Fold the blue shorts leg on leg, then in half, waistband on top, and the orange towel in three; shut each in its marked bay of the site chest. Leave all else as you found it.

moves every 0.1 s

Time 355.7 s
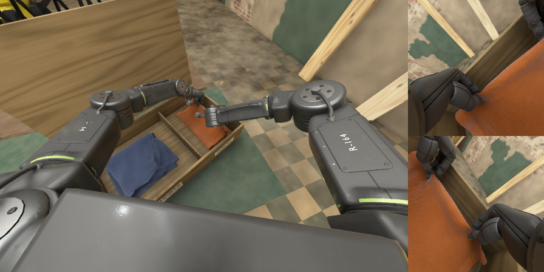C558 R520639357506599509550489586000t513531605i518544606m502543607r489539602l477540591e565558303 L493641390508599506421510439000t513471604i519457606m503459606r489461603l476460591e435573314 E508558

R503488500 L502490499
R503490500 L502492499
R502492501 L501494499
R501495500
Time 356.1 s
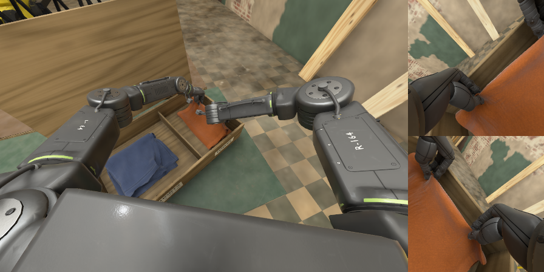C558 R521635357506599509550489586000t513531605i518544606m502543607r489539602l477540591e566556303 L494638390508599506421510439000t513471604i519457606m503459606r489461603l476460591e434571315 E508558

L500497499
hold
hold
hold
R501501499 L501500498501500500500
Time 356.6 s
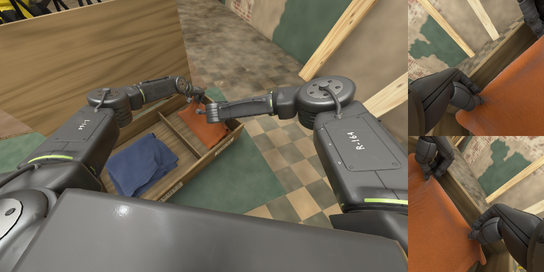C558 R521635357506599509550489586000t513531605i518544606m502543607r489539602l477540591e566556303 L494638390508599506421510439000t513471604i519457606m503459606r489461603l476460591e434571315 E508558

R501504499501500500500 L501503498501500499500
R501508499502500499500 L500506498502500498500
R500510498503500498500 L500507498502500497500
R500512498504500498500 L500509498502500497500
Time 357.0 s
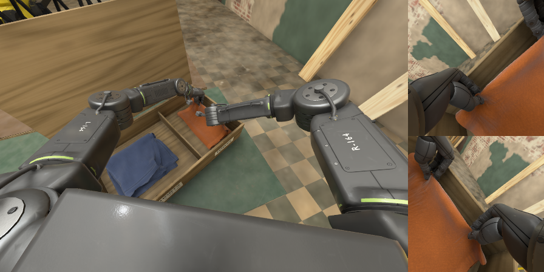C558 R521638357507599512550486586000t513531605i518544606m502543607r489539602l477540591e565558303 L494640390511599508422514439000t513471604i519457606m503458606r489461603l476460591e434573314 E508558

R500512498504500498500 L500508499502499497500
R501511499 L501507499502500498500
R501508499502500499500 L501505498502500498500
hold
